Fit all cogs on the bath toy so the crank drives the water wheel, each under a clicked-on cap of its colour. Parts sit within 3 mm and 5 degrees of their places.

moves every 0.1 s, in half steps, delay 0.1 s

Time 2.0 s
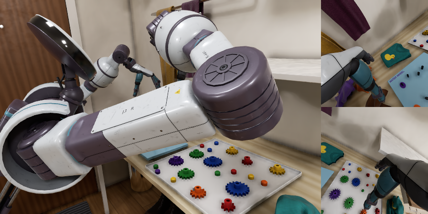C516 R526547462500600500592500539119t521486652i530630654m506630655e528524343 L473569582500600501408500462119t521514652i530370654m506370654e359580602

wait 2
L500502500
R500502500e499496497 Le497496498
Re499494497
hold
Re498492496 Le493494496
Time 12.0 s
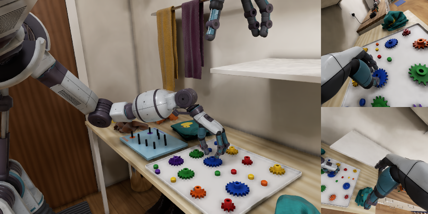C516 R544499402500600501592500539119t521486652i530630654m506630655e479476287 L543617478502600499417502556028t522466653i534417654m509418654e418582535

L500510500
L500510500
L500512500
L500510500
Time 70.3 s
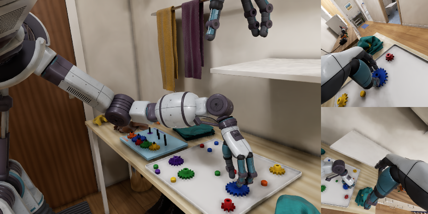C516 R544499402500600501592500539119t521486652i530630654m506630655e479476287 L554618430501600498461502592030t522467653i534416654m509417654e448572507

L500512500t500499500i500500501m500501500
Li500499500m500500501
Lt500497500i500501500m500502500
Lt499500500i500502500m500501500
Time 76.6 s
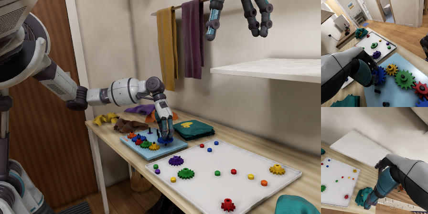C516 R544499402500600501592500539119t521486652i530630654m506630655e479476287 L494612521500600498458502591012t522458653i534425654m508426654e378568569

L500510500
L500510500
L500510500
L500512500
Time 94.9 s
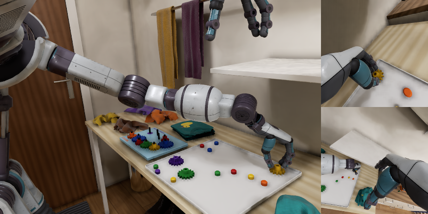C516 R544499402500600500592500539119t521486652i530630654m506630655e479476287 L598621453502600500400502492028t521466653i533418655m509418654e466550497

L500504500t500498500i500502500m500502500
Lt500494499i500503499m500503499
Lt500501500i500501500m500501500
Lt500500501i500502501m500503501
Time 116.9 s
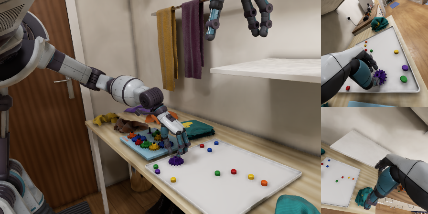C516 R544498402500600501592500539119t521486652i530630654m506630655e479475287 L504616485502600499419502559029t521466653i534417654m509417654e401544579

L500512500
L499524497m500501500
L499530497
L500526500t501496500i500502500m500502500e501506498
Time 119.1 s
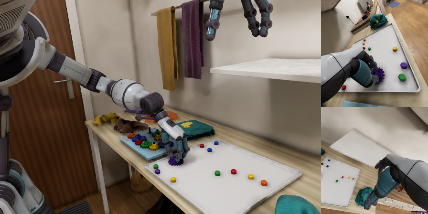C516 R544498402500600501592500539119t521486652i530630654m506630655e479476287 L504622484502600499419502559014t522459653i534425654m509425654e401546578

Lt500490497
hold
Lm500505498
hold
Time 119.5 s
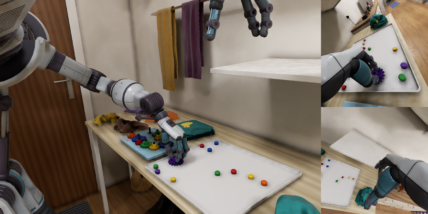C516 R544498402500600501592500539119t521486652i530630654m506630655e479476287 L504622484502600499419502559014t522459653i534425654m509426654e401546578

L500498500
L499484502
L498468506
L491452525500502500500
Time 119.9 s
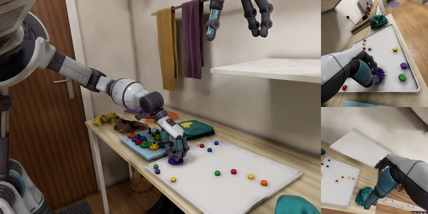C516 R544499402500600501592500539119t521486652i530630654m506630655e479476287 L503620484502600499419502559014t522459653i534425654m509426654e401546578

L480446549
L469450578500504500500
L462464597499508502500
L458476606499510502500e427434544
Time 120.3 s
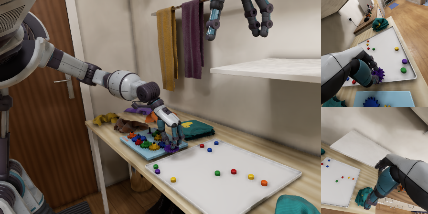C516 R544498401500600501592500539119t521486652i530630654m506630655e479476287 L499610496502600499421502561014t522459653i534425654m509426654e394538584

L460482607499510502500e429436537
L458488606499510502500
L458492606499510502500
L457496608500510500500
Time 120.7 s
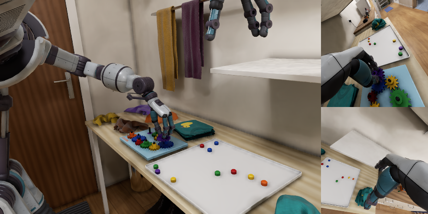C516 R544499402500600501592500539119t521486652i530630654m506630655e479476287 L490606518502600499426502567014t522459653i534425654m509426654e379525592

L459496609500510500500
L458496606499510502500
L458496606499510502500e445468508
L458498606502510501500e451470507
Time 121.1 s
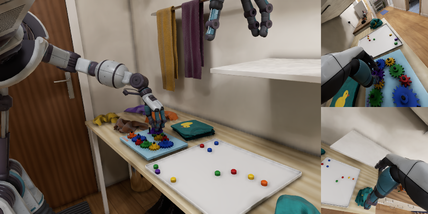C516 R544498402500600501592499539119t521486652i530630654m506630655e479476287 L482606539502600498430503572014t522459653i534425654m509426654e365518595

L461496606502510501500i498506498e457474504
L462500592
L471500579500504500500
L478508553
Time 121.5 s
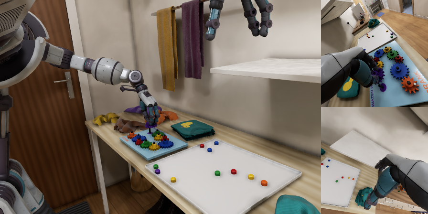C516 R544498402500600501592499539119t521486652i530630654m506630655e479475287 L474605560502600498434503575014t522459653i533425654m509426654e355513596

L487510532502502501500
L494506513502502501500
L500502504
hold
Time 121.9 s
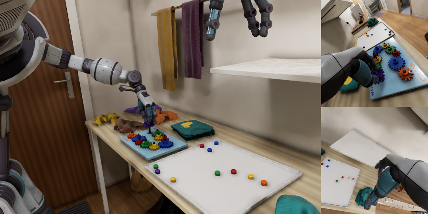C516 R544498402500600501592500539119t521486652i530630654m506630655e479476287 L471606566501600498436502577014t522459653i533425654m509426654e353513596

hold
hold
L501504498500504500500
L503506499500506500500
L504506498500508500500
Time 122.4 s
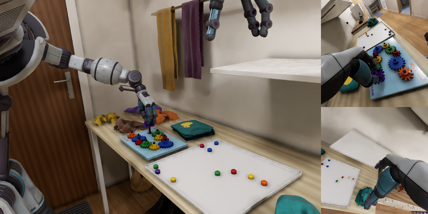C516 R544498402500600501592500539119t521486652i530630654m506630655e479475287 L472607566501600498436502577014t522459653i533425654m509426654e353513596

L504506498500508500500
L503508499
L501512503
L499512502
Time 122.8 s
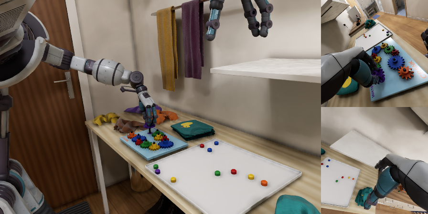C516 R544499402500600500592500539119t521486652i530630654m506630655e479475287 L472608565501600498440502580014t522459653i533425654m509426654e355514595

L498512499
L501512498
L500514500
L500514500
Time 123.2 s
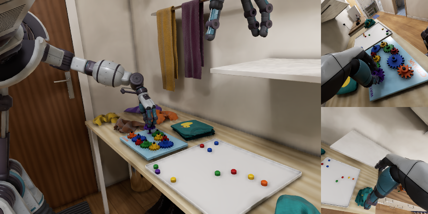C516 R544498402500600501592500539119t521486652i530630654m506630655e479475287 L472610566501600498440502580014t522460653i533425654m509426654e356515595

L500512500
L500510500
L500510500
L500512500
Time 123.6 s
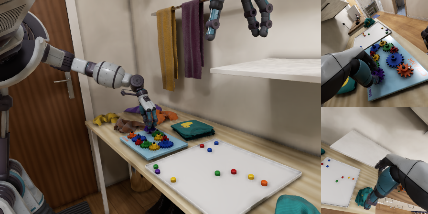C516 R544498402500600501592500539119t521486652i530630654m506630655e479475287 L472613566501600498440502580014t522460653i533425654m509426654e356516595

L500514500
L500512500
L500512500
L500512500
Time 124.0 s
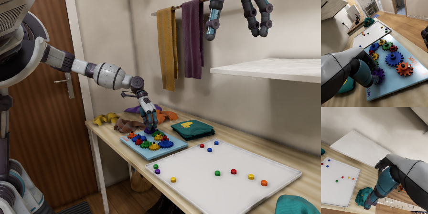C516 R544498402500600501592500539119t521486652i530630654m506630655e479475287 L472616566501600498440502580014t522460653i533425654m509426654e357518595

L500512500
L500512500
L500512500
L500500500
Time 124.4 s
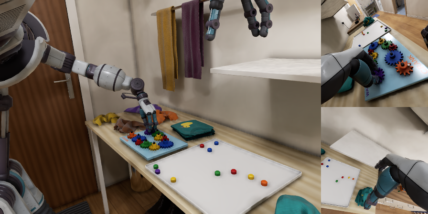C516 R544498402500600501592500539119t521486652i530630654m506630655e479475287 L472618566501600498440502580014t522460653i533425654m509426654e357519595

hold
hold
hold
hold
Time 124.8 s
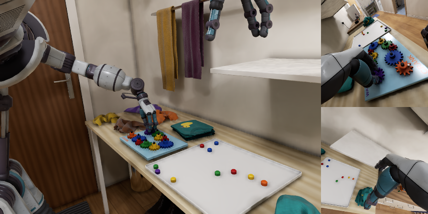C516 R544499402500600501592500539119t521486652i530630654m506630655e479476287 L472618566501600498440502580014t521460653i533425654m509426654e357519595

hold
Lt499491498i499504499m500503499
L500498500t500496499i500502499m500501499
Lt501500500i500499500m500500499
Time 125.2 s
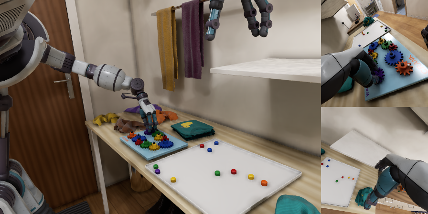C516 R544498402500600501592500539119t521486652i530630654m506630655e479475287 L472618566501600498440502580014t521460653i533425654m509426654e357519595

L502496501t500501500m500499500
Li500499500
L500494500t500501500i500499500m500499500
L498488499t500502500i500498500m500498500
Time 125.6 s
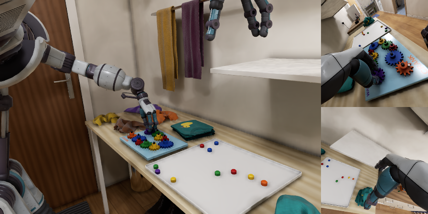C516 R544498402500600501592500539119t521486652i530630654m506630655e479475287 L472617566501600498440502580017t521462653i533423654m509424654e357518595

L500476500t500506500i500495500m500493500
L500462500t500505500i500495500
L500452500i500496500
L500460500m500498500
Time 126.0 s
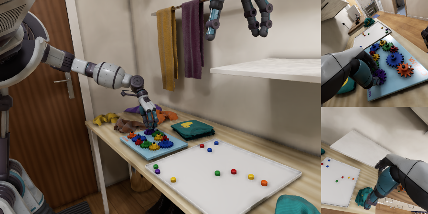C516 R544498402500600501592500539119t521486652i530630654m506630655e479475287 L472613566501600498440502580027t521466653i533419654m509419654e356517595

L501474498
L500490500
hold
hold
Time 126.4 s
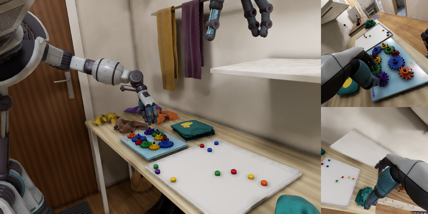C516 R544498402500600501592500539119t521486652i530630654m506630655e479475287 L472606565501600499440502580030t521467653i533417654m509417654e354514595

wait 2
Lt500505501i500493502m500504497
Lt500519503i497478503m498519483
L500500500t500530502i492466501m498525464
Lt500538498i489464497m500521452
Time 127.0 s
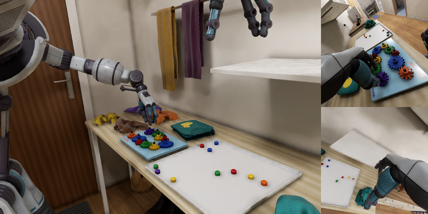C516 R544498402500600501592500539119t521486652i530630654m506630655e479475287 L472606565501600498440502580038t521474655i533407657m508425648e354514595

Lt501528496i493477495m501509461
Li496489497m501503482
Lt500506498m501501493
Lm500500496
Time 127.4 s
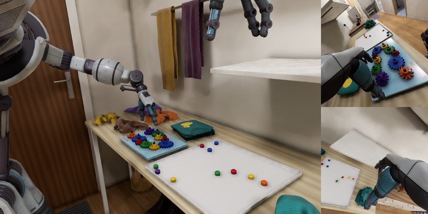C516 R544498402500600501592500539119t521486652i530630654m506630655e479475287 L472606565501600498440502580083t522511652i523371653m508446597e354514595

hold
hold
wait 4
L510500488t500493502i500501501
L524502470500498500500t500489502i499504502
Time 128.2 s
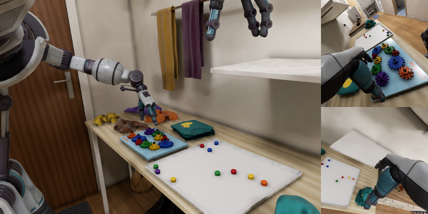C516 R544498402500600501592500539119t521486652i530630654m506630655e479475287 L472606565501600498440502580085t521514652i522370653m508446593e354514595

L544504445499496502500t500487501i499507501
L562506426499492502500t500488500i500509501e556520498
L572506413500490500500t500490500i500510501
L574506410500488500500t500490500i500508499
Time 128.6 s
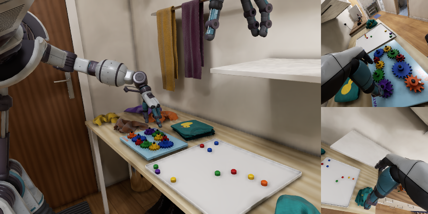C516 R544498402500600500592500539119t521486652i530630654m506630655e479475287 L480607556500600498438502578066t521499653i521380655m508446593e362518595

L573506409500486500500t500489500i500508499
L574504410498486499500t500489500i500509500e575526486
L574504410498486499500t500489500i500510500e579522484
L574506410498484499500t500491500i500511500
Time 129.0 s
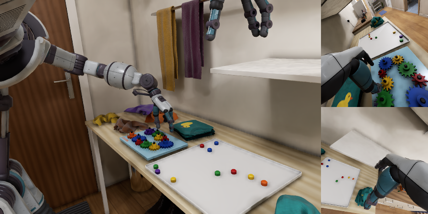C516 R544498402500600500592500539119t521486652i530630654m506630655e479475287 L495608537500600497431502572047t521486653i522391655m508446593e377524593

L574506407500482500500t500492500i500511500
L574506407500482500500t500492500i500510500
L574506410498482499500t500492500i501510500
L574506410498482499500t500492500i501511500e584530461
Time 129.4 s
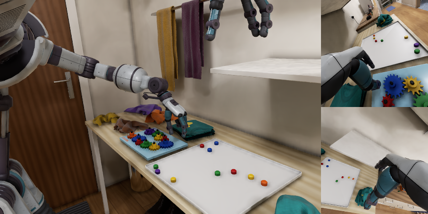C516 R544498402500600500592500539119t521486652i530630654m506630655e479475287 L510610518499600497423502563029t521475653i522405655m508446593e394529588

L574506410497482501500t500500499i500503500e585530457
L574506410500482500500t501495499i501507499m500500497e584532450
L571508410500482500500t500499500i500503500m501500500e580536445
L574506410500480500500t500501500i500502500e579536439
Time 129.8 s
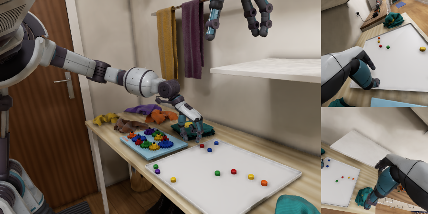C516 R544498402500600500592500539119t521486652i530630654m506630655e479475287 L526611500499600495415502553019t522469653i523414655m508446592e412536579

L574506410498480499500t500496499i500506499m500500499e578536434
L574506410498482499500t500499500i500501500m500500501
L573508411500482500500t500497500i500503500m499500500
L574508410500482500500t500502501i500498501m500500501
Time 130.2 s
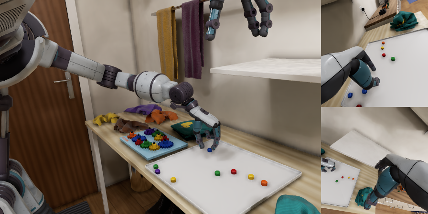C516 R544498402500600500592500539119t521486652i530630654m506630655e479475287 L541612481499600494409502542013t522466652i523419654m509446592e428543565

L574508410500484500500t500501500e574524414
L571508410500484500500t500501500e570518412
L573506411500484500500e569514407
L574506410501486498500e565512402
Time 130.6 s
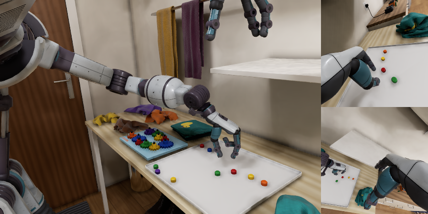C516 R544498402500600500592500539119t521486652i530630654m506630655e479475287 L556613463498600493405501531015t522467653i523417655m509446593e444547548

L574508410501488498500e563508398
L570510412500488500500e558504395
L564514422500490500500e549502401
L554516435499492497500e538500415
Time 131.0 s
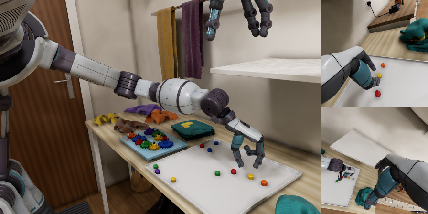C516 R544499402500600500592500539119t521486652i530630654m506630655e479475287 L571615444498600492402500522015t522467653i523417655m509446593e457549527

L533524459
L516522482
L506516499
hold
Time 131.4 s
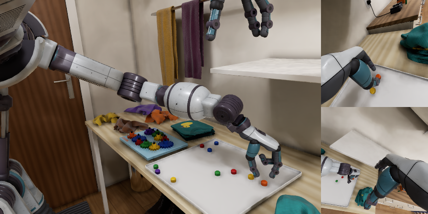C516 R544499401500600501592500539119t521486652i530630654m506630655e479475287 L579619434499600492402500518015t522467653i523417655m509446593e463549513

hold
hold
L500502500
L500506500
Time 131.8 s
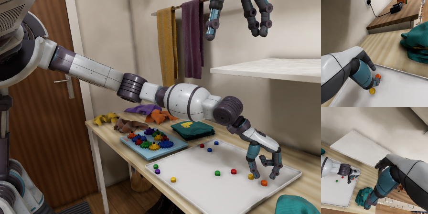C516 R544498402500600500592500539119t521486652i530630654m506630655e479475287 L579619434500600492402501518015t522467653i523417655m509446593e463549513

L497510501
L497512501
L499512502
L500512500
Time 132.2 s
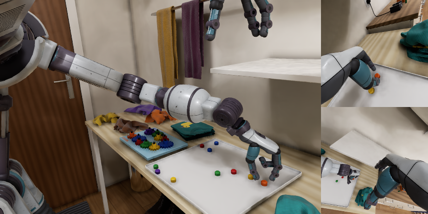C516 R544499402500600501592500539119t521486652i530630654m506630655e479475287 L579621434500600492402501518015t522467653i523417655m509446593e462550513

L500512500
L500510500
L500510500
L500510500
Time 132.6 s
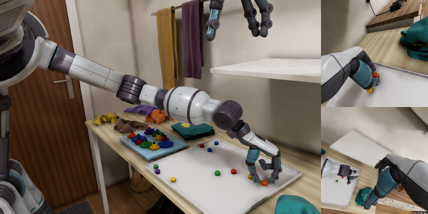C516 R544498402500600501592500539119t521486652i530630654m506630655e479475287 L579623434500600492402501518015t522467653i523417655m509446593e462551512

L500512500
L500512500
L500500500
hold
